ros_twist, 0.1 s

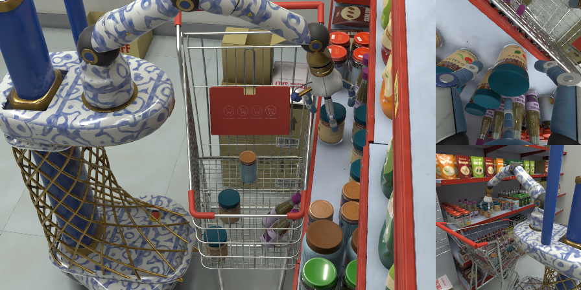R 686 10 464, 25 3 -97, -12 99 0, 98, tips 0 -57 147, 51 29 147, -49 28 147. Base. Camera 669 -1261 1593, -17 69 -70, 98 19 -5

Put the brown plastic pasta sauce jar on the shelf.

twist: {linear: {x: -0.016, y: -0.006, z: 0.109}, angular: {x: 0.00, y: 0.00, z: 0.00}}
gripper: {position: 0.099}
thumb: {thumb_x: 0.000, thumb_y: 0.000, thumb_z: 0.000}
index: {index_x: 0.000, index_y: 0.000, index_z: 0.000}
middle: {middle_x: 0.000, middle_y: 0.000, middle_z: 0.000}
cmd_vel: {linear: {x: 0.000, y: 0.000}, angular: {z: 0.00}}
